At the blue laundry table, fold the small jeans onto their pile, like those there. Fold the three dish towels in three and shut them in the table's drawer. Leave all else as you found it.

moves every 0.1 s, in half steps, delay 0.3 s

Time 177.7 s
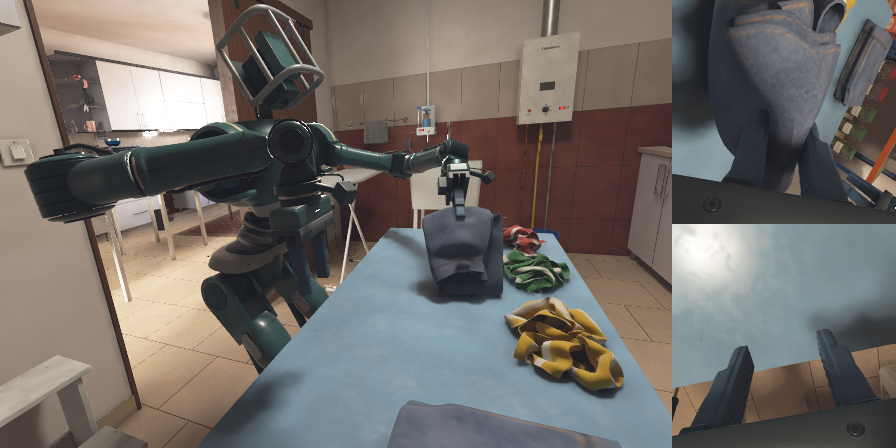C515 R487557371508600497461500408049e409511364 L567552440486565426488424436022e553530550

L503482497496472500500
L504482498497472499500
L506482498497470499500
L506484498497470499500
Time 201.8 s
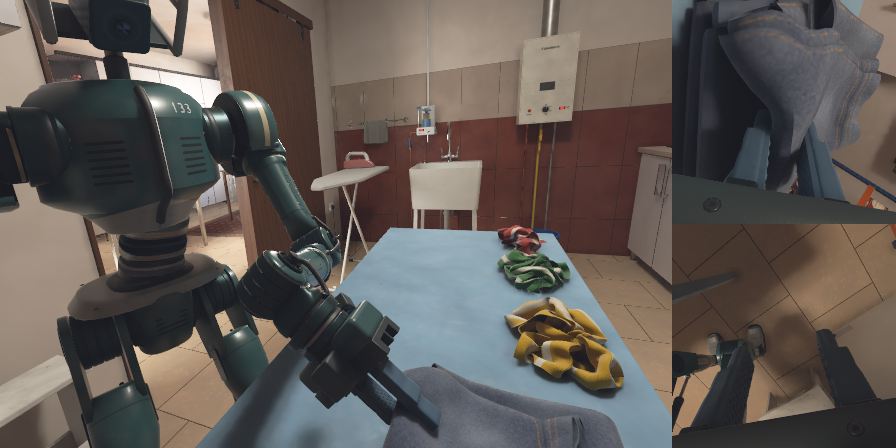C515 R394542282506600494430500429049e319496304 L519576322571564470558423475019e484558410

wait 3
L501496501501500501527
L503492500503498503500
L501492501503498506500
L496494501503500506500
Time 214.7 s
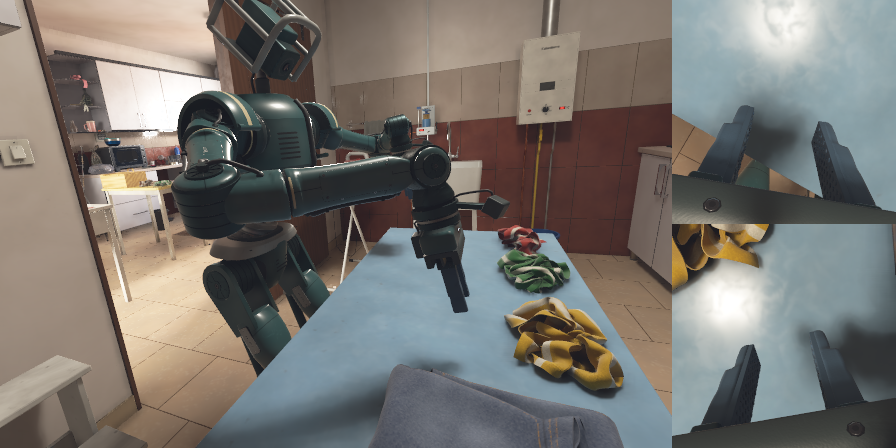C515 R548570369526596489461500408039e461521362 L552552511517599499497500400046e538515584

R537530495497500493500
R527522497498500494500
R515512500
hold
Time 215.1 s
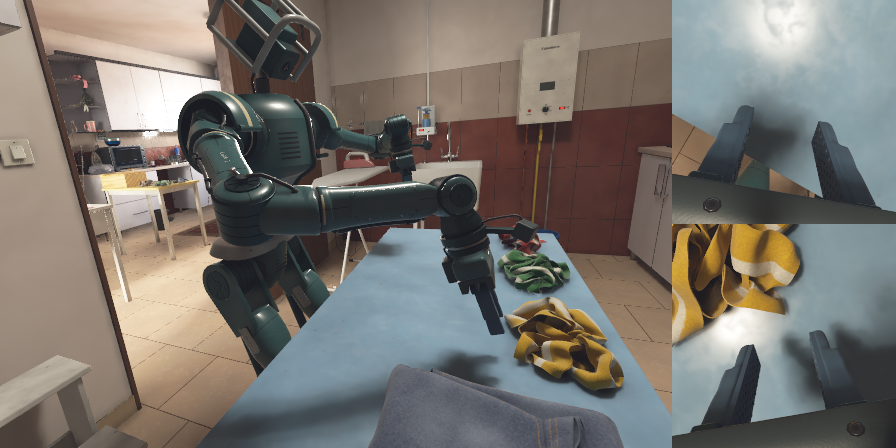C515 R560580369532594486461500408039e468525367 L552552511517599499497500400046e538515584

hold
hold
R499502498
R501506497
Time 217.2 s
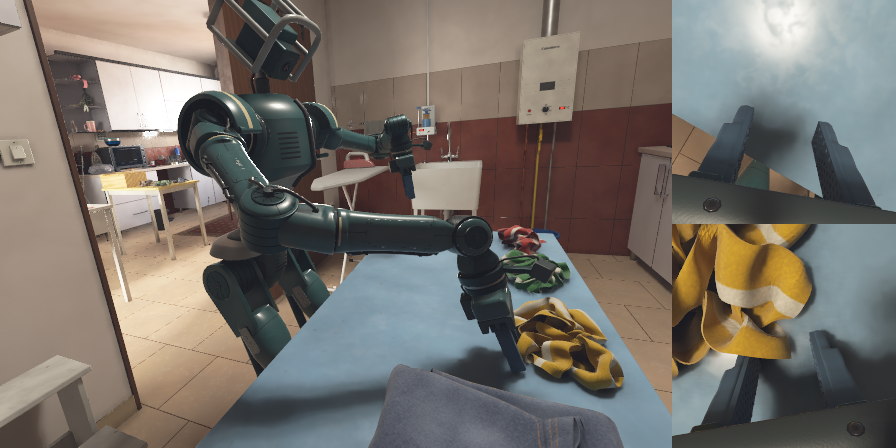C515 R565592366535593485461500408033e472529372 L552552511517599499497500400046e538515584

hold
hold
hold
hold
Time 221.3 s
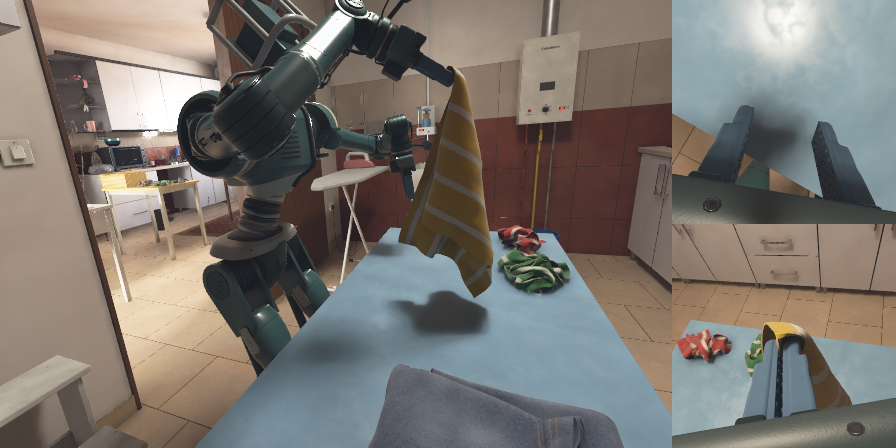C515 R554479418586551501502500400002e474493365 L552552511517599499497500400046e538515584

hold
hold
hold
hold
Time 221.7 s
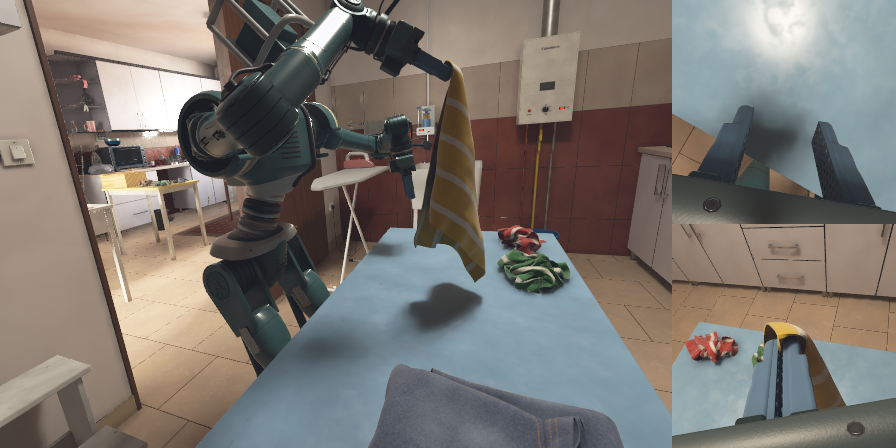C515 R554478419587550503503499400002e474493365 L552552511517599499497500400046e538515584

hold
hold
hold
hold
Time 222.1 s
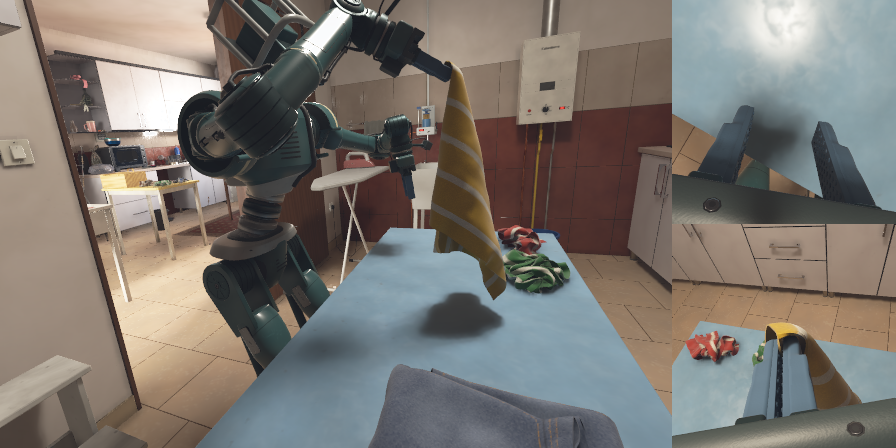C515 R554478419587550503504499400002e474493365 L552552511517599499497500400046e538515584

hold
hold
hold
hold
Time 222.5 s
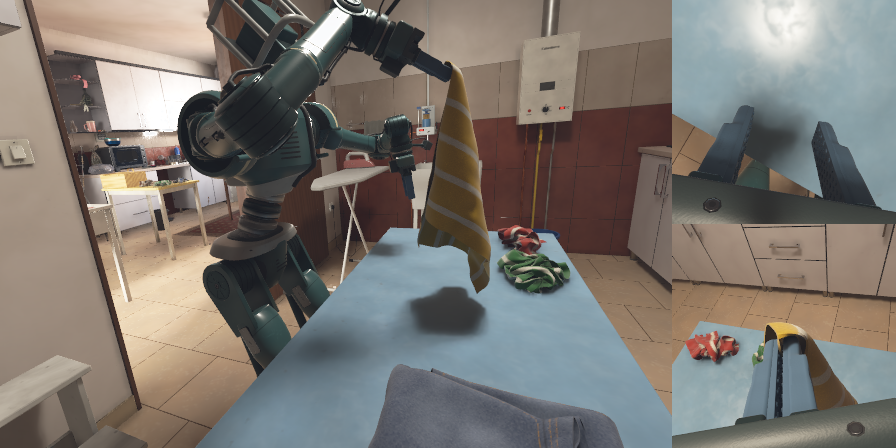C515 R554478419587550503503499400002e474493365 L552552511517599499497500400046e538515584

hold
hold
hold
hold
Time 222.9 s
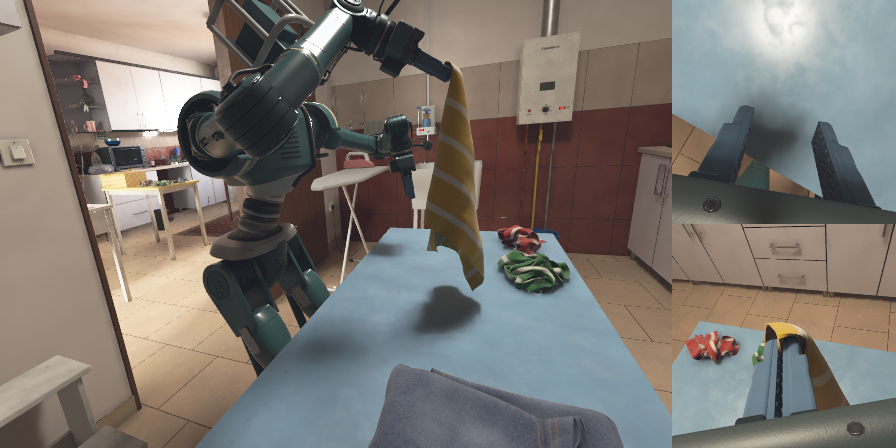C515 R554478419587550503503499400002e474493365 L552552511517599499497500400046e538515584

hold
hold
hold
hold
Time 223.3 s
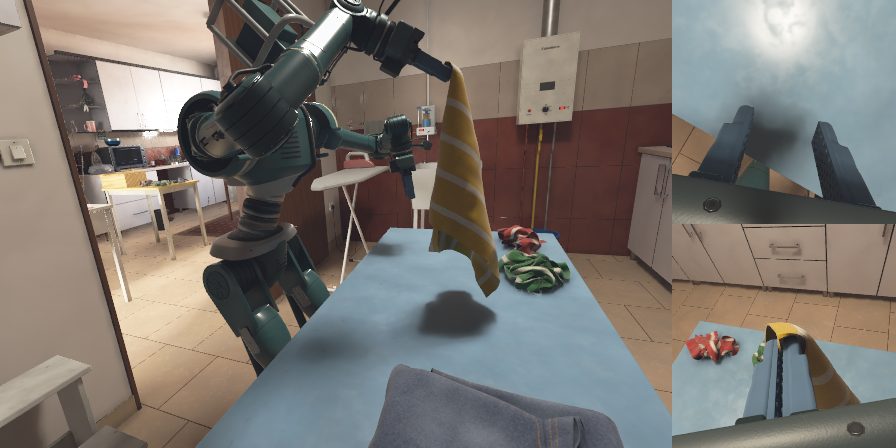C515 R554478419587550503503499400002e474493365 L552552511517599499497500400046e538515584

hold
hold
hold
hold
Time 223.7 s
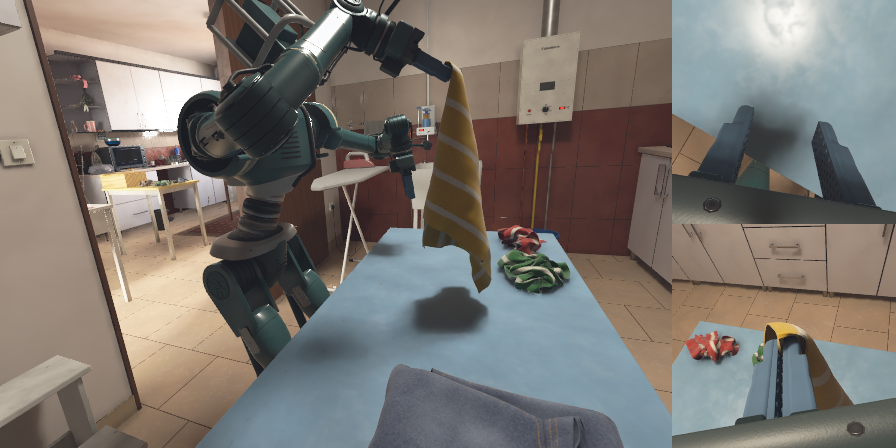C515 R554478419587550503503499400002e474493365 L552552511517599499497500400046e538515584

hold
hold
hold
hold
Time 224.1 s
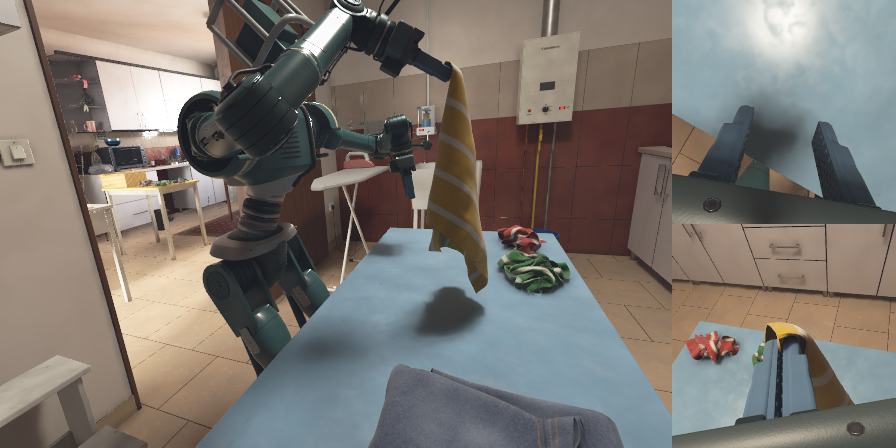C515 R554478419587550503503499400002e474493365 L552552511517599499497500400046e538515584

hold
hold
hold
hold
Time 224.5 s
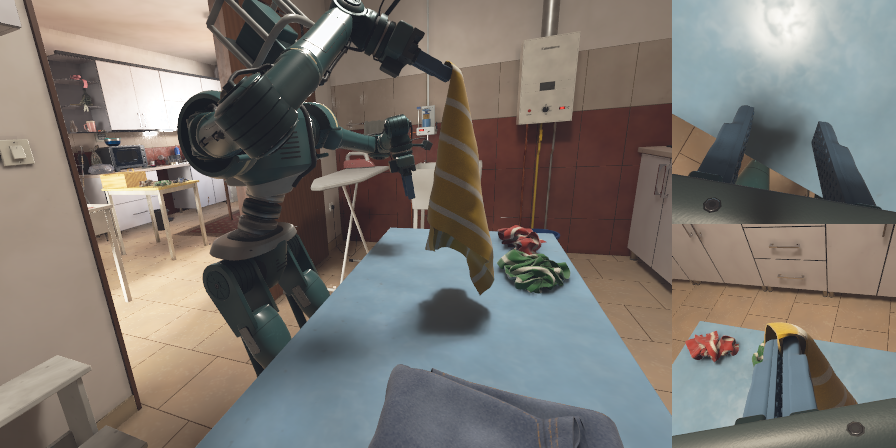C515 R554478419587550503503499400002e474493365 L552552511517599499497500400046e538515584

hold
hold
hold
hold
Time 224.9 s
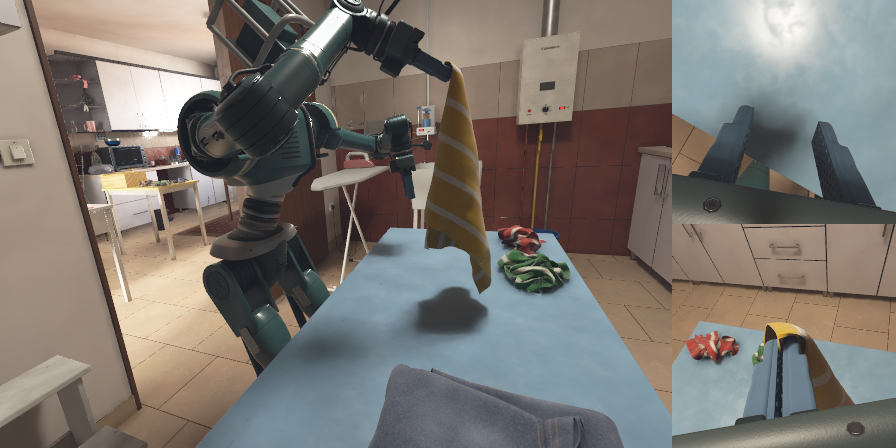C515 R554478419587550503503499400002e474493365 L552552511517599499497500400046e538515584

hold
hold
hold
hold
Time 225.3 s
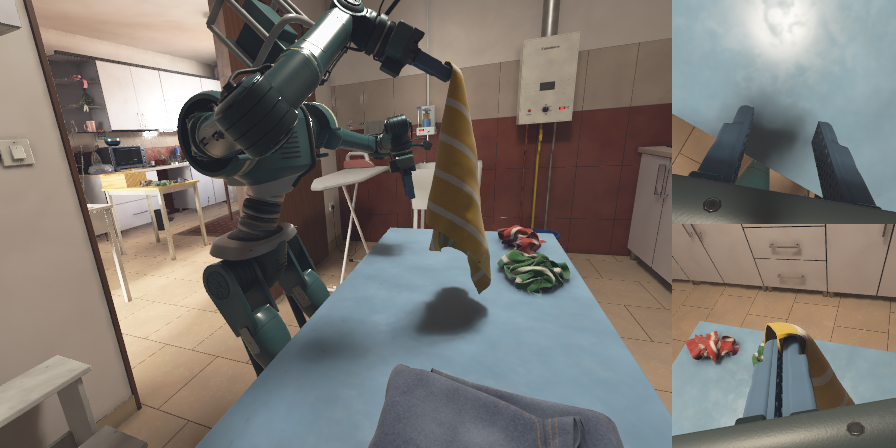C515 R554478419587550503503499400002e474493365 L552552511517599499497500400046e538515584

hold
hold
hold
hold
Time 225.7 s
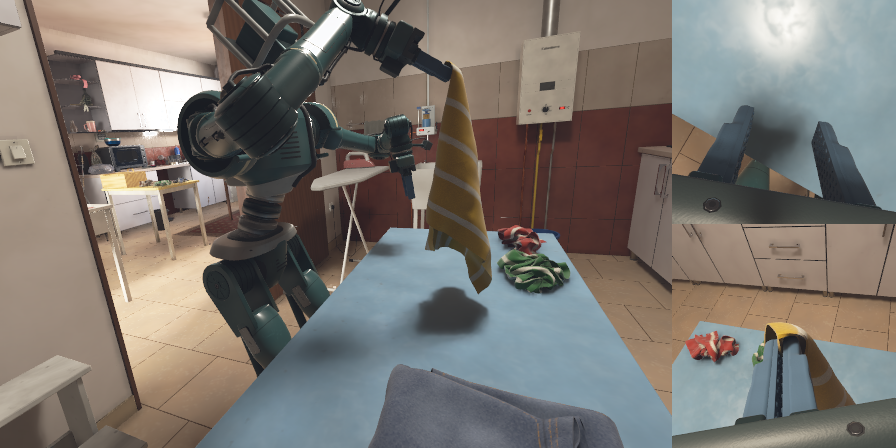C515 R554478419587550503503499400002e474493365 L552552511517599499497500400046e538515584

hold
hold
hold
hold
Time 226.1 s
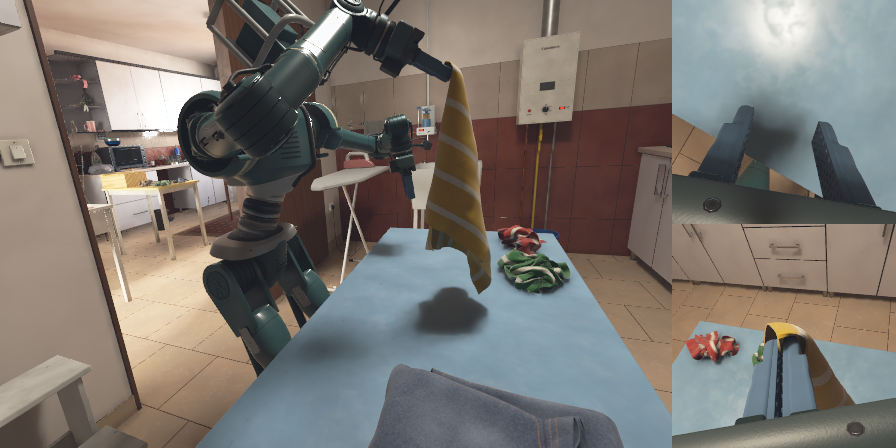C515 R554478419587550503503499400002e474493365 L552552511517599499497500400046e538515584

hold
hold
hold
hold
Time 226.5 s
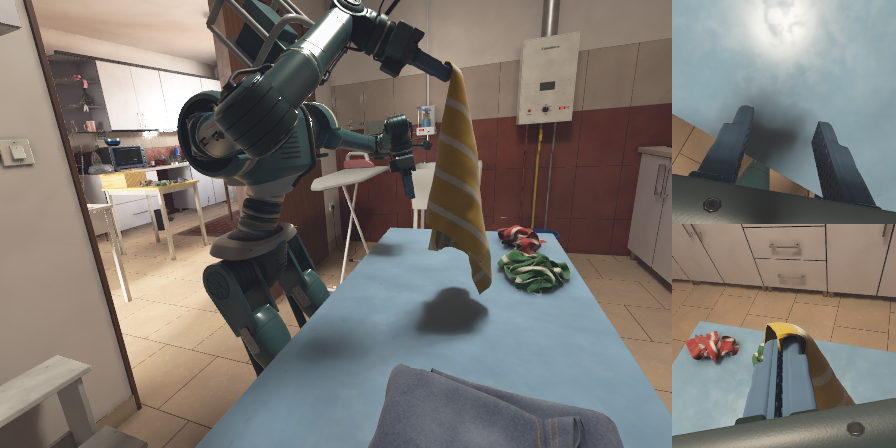C515 R554478419587550503503499400002e474493365 L552552511517599499497500400046e538515584

hold
hold
hold
hold
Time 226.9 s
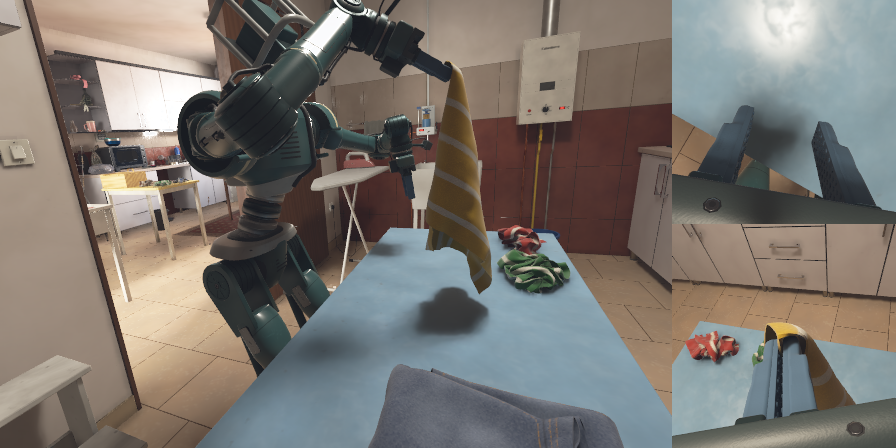C515 R554478419587550503503499400002e474493365 L552552511517599499497500400046e538515584

hold
hold
hold
hold
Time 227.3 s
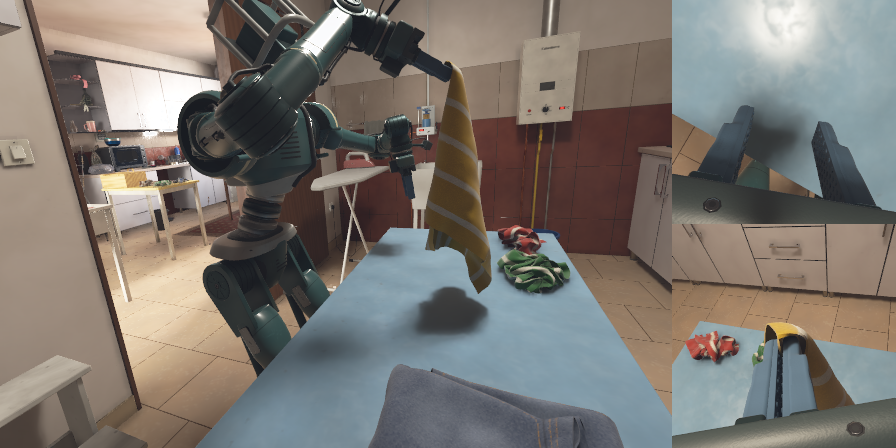C515 R554478419587550503503499400002e474493365 L552552511517599499497500400046e538515584

hold
hold
hold
hold
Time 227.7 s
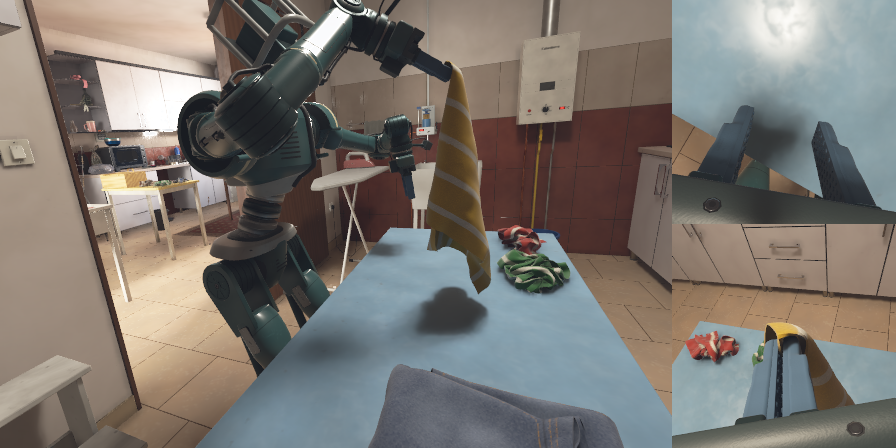C515 R554478419587550503503499400002e474493365 L552552511517599499497500400046e538515584

hold
hold
hold
hold
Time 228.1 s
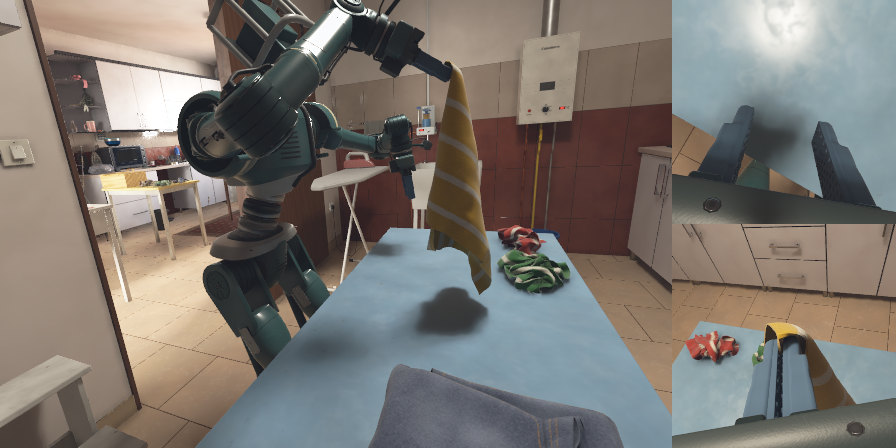C515 R554478419587550503503499400002e474493365 L552552511517599499497500400046e538515584

R503498503 L504502498498502496500
R509498505 L506502498496506495500
R513500510 L508504494494510492500
R517500515 L514504492493514488500
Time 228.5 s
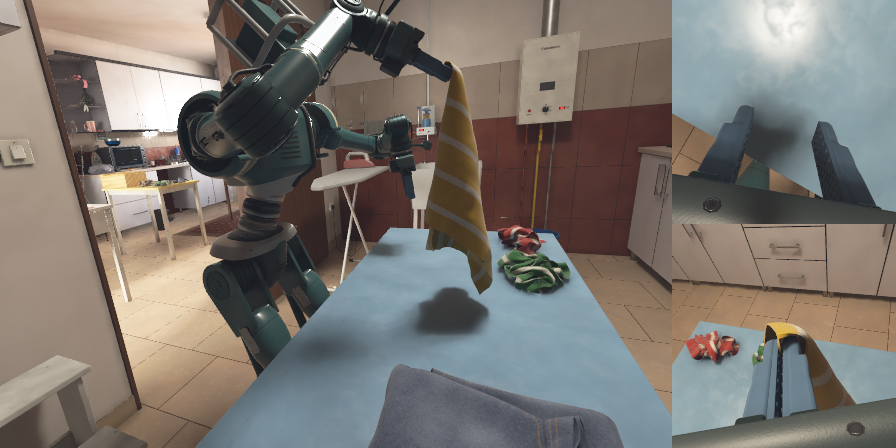C515 R554478419587550503503500400002e474493365 L553552511518598499497499400046e538515584

R520498518 L516504491491516484500
R524498520 L518504490489518483500
R526498520502500499500 L518506490488520481500
R526496520 L517506489488520481500
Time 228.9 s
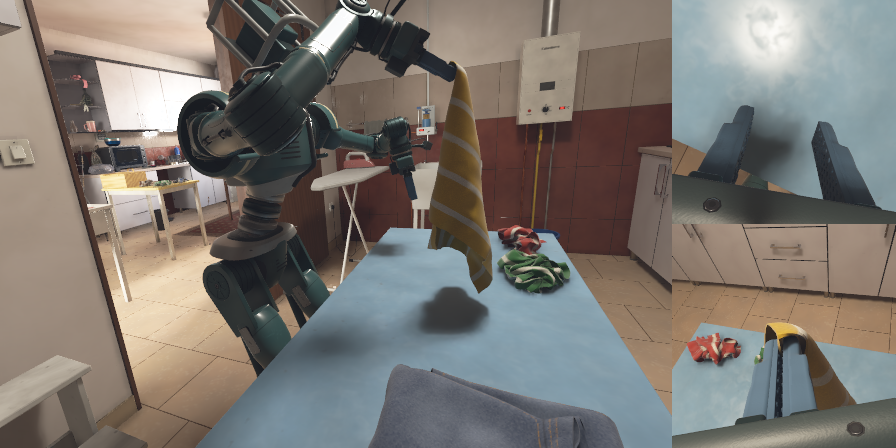C515 R558478422586550503503500400002e478492367 L555552510526596491487495401046e536514587

R526496520 L517504489488520481500
R524498520 L518504490489518483500
R524500520 L517506489489518483500
R525498518 L517506489488520481500
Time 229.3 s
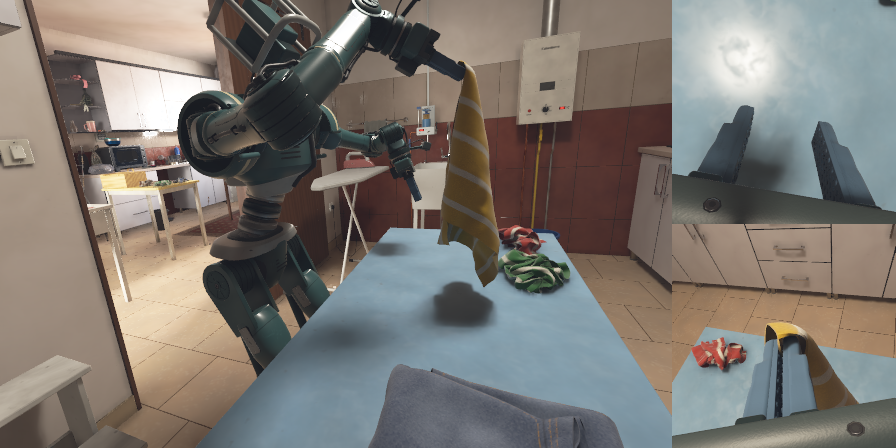C515 R563477426587550503503500400002e483491371 L559553507537590478471489405046e531512593

R526498520 L517504489490520480500
R524498520 L515504489490518480500
R524498520 L517504489488518481500
R526498520e523502525 L518504490489520483500
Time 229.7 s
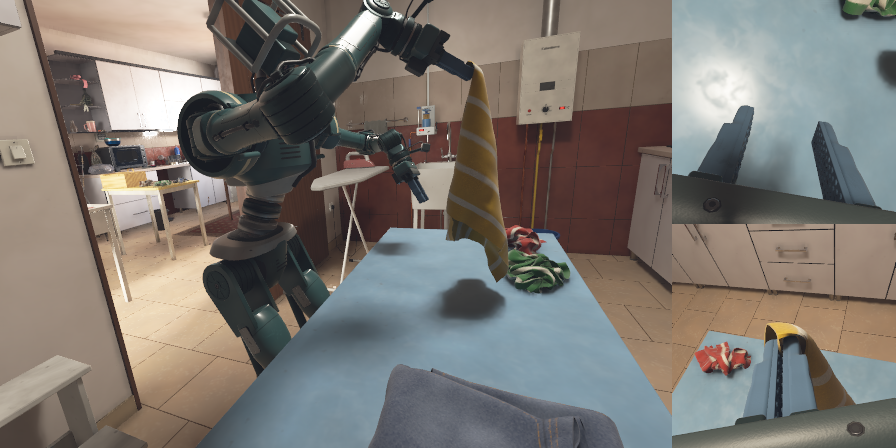C515 R569477430587550503503500400002e488490375 L563554504544583465455486412046e526510597

R526498520e520500522 L516502491489520483500
R526498520e517496521 L515502489488518481500
R523496519 L515504489488518481500
R523498519 L515504489489518483500
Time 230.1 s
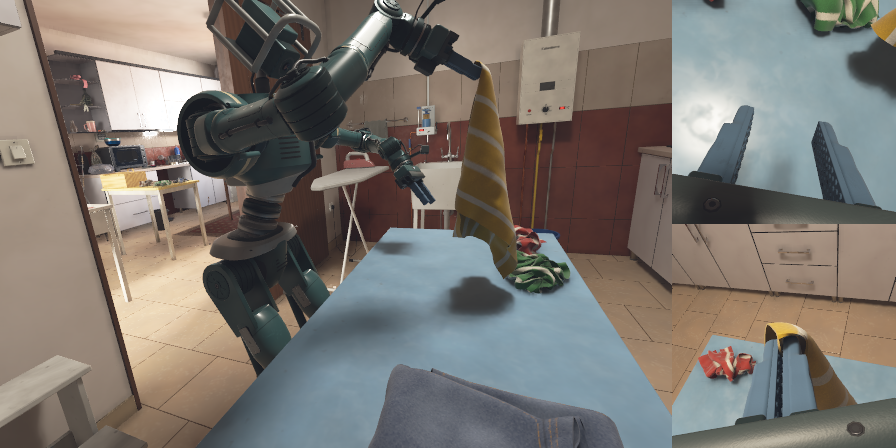C515 R574477435586550503503500400002e492489380 L566555502548573451441486421046e522507601

R526498520 L515502489489518483500
R526498520 L514502488488520481500
R524498520 L513504490490520480500
R524498520 L513504490490518482500
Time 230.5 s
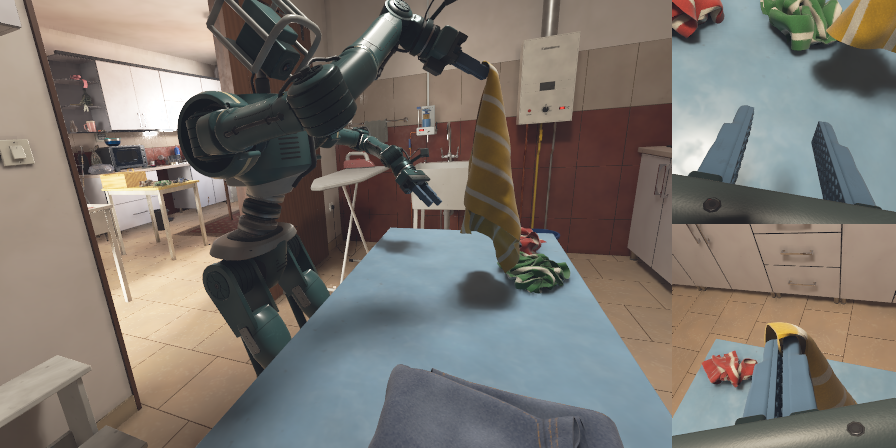C515 R580476439587550503503500400002e496488385 L569556499549561438429488431046e520506602

R525498518 L513502490489518483500
R525498518 L512502488489520483500
R523498519 L511502491490518482500
R518498516 L510502492492514486500
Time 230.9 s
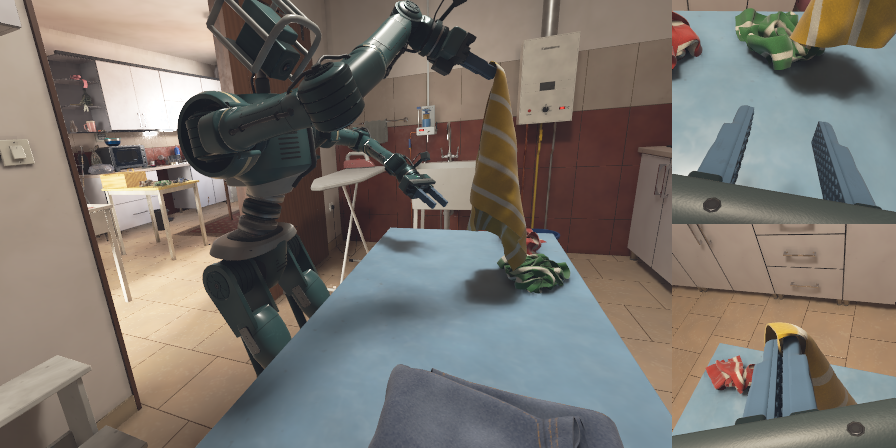C515 R585476443587550503503500400002e499486390 L572556497547549427418494443046e519507603

R514498512 L507502495494510490500
R509498507 L503500497495508493500
L501500497
hold
